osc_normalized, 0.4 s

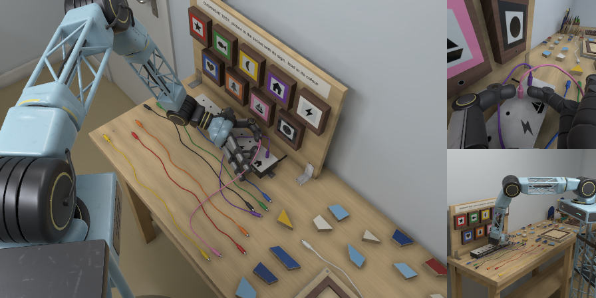R 518 -486 66, -38 -87 -30, -91 41 -3, 19, tips 0 -22 158, 30 123 159, 0 20 160, -30 124 158. Base. Camera -302 -284 1156, 60 -6 -80, -10 -99 0

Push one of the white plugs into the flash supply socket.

[0.003, 0.007, 0.010, 0.000, 0.000, 0.000, 0.78, 0.000, 0.008, 0.000, 0.000, 0.000, 0.000, 0.000, -0.008, 0.000, 0.000, 0.000, 0.000, 0.000, 0.000, 0.000]
